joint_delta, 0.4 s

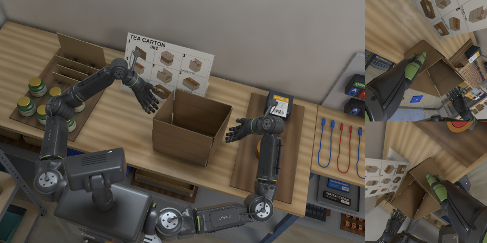R joints 92 65 -62 78 123 -95 115, 500 -295 318, 10 98 -16, 13 -18 -97, 29, tips 55 104 75, 27 143 97, 5 153 102, -17 145 97, -39 121 88. L joints 89 24 -57 82 104 -83 142, 517 -43 319, -7 -98 -17, -16 -16 97, 29, tips 55 -104 74, 27 -144 96, 5 -152 104, -17 -145 97, -40 -122 85. Torso joints 361. Base. Camera -322 -288 1582, 51 10 -85, 29 -95 7

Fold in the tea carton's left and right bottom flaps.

R502535518543510534480501t501500500i500500500m500499501r500500500l499502497 L500527517560480530506501t501500500i500500500m500499498r500500500l500500500 T504 B500500500
